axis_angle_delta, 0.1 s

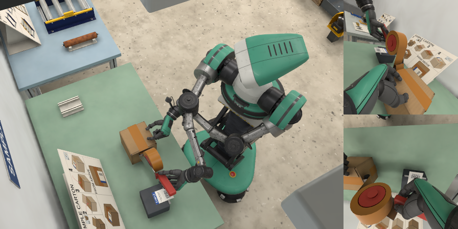R 629 -40 194, 53 -83 -17, -2 19 -98, 16, tips 16 30 124, 18 62 126, 4 60 125, -13 58 120, -27 59 109. L 497 -251 136, 68 -55 -48, -63 -78 0, 23, tips 15 -20 124, 15 -73 125, 6 -43 74, -9 -41 66, -21 -39 60. Base. Camera 1021 292 1577, -41 -32 -86, -67 74 5

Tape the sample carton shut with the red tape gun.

right position: -0.3 -1.0 0.4; rotation: 0.05 0.85 0.53 3.8; gripper: 0.1; thumb: -0.9 2.8 -1.2; index: 0.1 -2.4 -1.0; middle: 0.1 -0.9 -0.4; ring: 0.0 -0.1 0.0; little: 0.1 0.0 0.0
left position: 0.0 0.0 -0.8; rotation: 0.53 0.83 -0.14 1.1; gripper: 2.2; thumb: -0.5 0.0 0.0; index: -0.2 0.1 0.0; middle: 0.0 0.0 0.0; ring: 0.0 0.0 0.0; little: -0.1 0.0 -0.1
base: 0.0 0.0 0.0
